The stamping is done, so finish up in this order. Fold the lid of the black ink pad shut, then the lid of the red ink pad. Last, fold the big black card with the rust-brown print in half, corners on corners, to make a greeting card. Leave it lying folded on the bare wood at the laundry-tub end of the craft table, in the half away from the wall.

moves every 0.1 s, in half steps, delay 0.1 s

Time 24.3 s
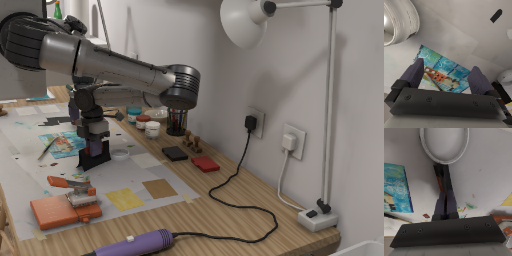C520 R431638550507600495581491442002e496570514 L408634606500600500581500442094e380562679

R521454484
R516462488
hold
R500496500
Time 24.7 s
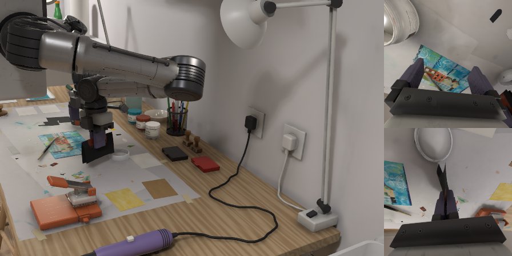C520 R434630547507600495581491441002e499563509 L409634606500600500581500442094e380562679

hold
hold
hold
R538502474494508494500
R574504449490514488500
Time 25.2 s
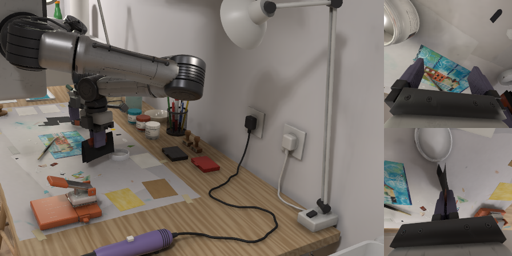C520 R434630547507600495581491441002e499563509 L409634606500600500581500442094e380562679

R592504432488516484500
R589504432488516484500
R579504431487516487500
R571504425486516485500
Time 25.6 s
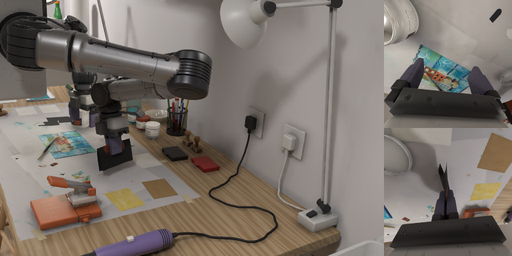C520 R451631535516598486573479434002e501556491 L409634606500600500581500442094e380562679

R563502416483514485500e487500409
R554502409480512484500e484508406
R547502402479512482500e476512406
R542502398479512482500e471510405
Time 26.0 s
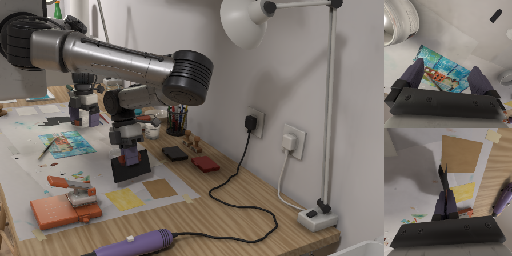C520 R465632518523593473563464431002e500554472 L409634606500600500581500442094e380562679

R535502395479512482500
R533502394478512483500
R530504398479512482500e458506415
R528508402480512484500e452512417
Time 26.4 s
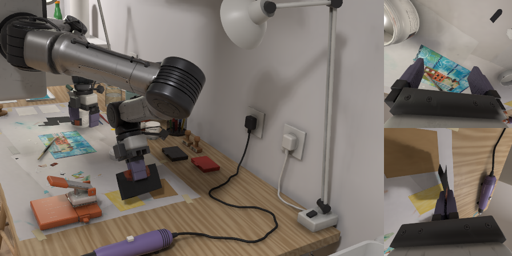C520 R473632496531585457551447432002e493555452 L408634606500600500581500442094e380562679

R519516406482510486500e451516422
R515524410484508489500e449518430
R510530418485506491500e454520446
R506532427486506492500
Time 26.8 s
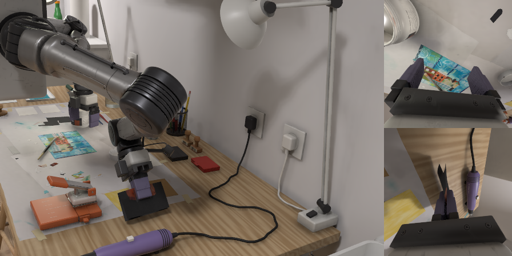C520 R478636474536574443539433437002e480559433 L408634606500600500581500442094e380562679

R506532446491504494500
R508530467e482512483
R505520485
hold
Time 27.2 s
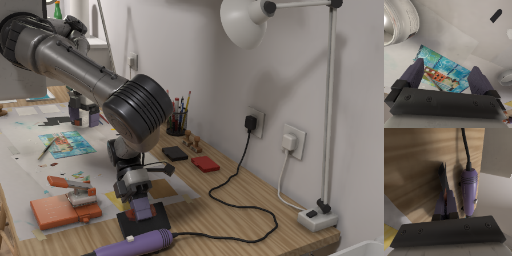C520 R479642464537569438535428440002e477561429 L409634606500600500581500442094e380562679

hold
hold
R501500502500500500524
hold
hold
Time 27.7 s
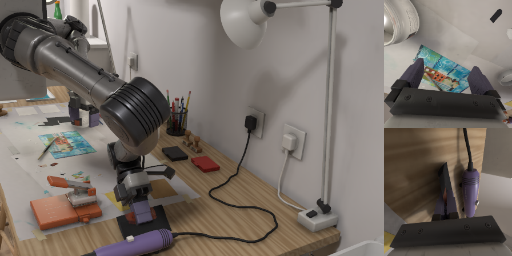C520 R479643464537569438535428440002e477561429 L409634606500600500581500442094e380562679

hold
hold
hold
hold
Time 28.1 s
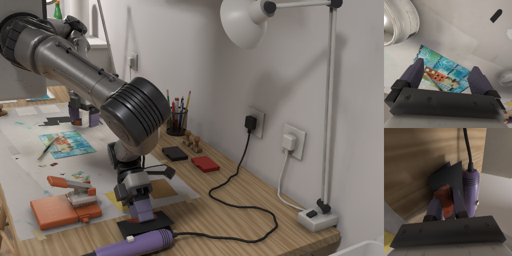C520 R479643464537569438535428440026e477561429 L408634606500600500581500442094e380562679

hold
R494500509
R484500527
R476500541
R474498545
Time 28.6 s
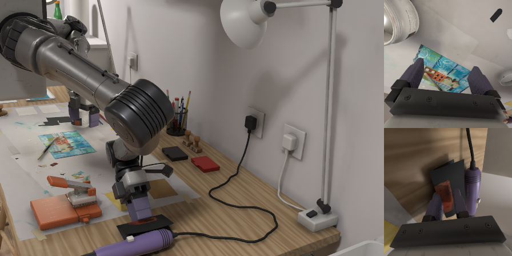C520 R477643467537569438535428440026e478562431 L409634606500600500581500442094e380562679

R476490537507500503500
R477480527518500510500
R480476517527500516500
R488476510529500520500
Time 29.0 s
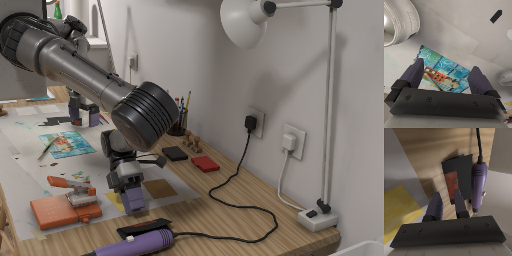C520 R472640474534576444539435435026e481564435 L408634607500600500581500442094e380562679

R495478508531500519474
R507482507532500517500
R517486504532500520500
R527490502532500520500
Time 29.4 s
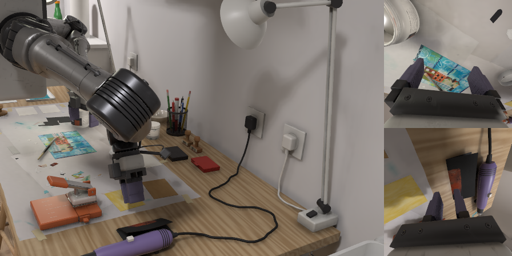C520 R472636476522590463546457422026e472556423 L408634606500600500581500442094e380562679

R536494501533500519500
R538496500533500519500
R537496498532500517500
R535496499532500517500
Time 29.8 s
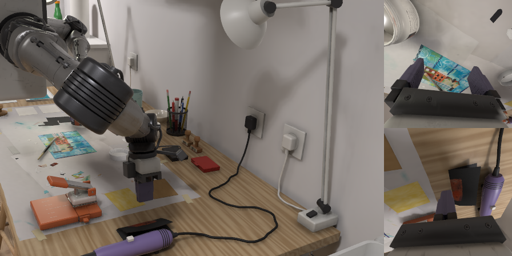C520 R480634476506599488551487415000e459549412 L408634606500600500581500442094e380562679

R529496501525500513500
R515496502513500506500
R504498502504500502500
hold
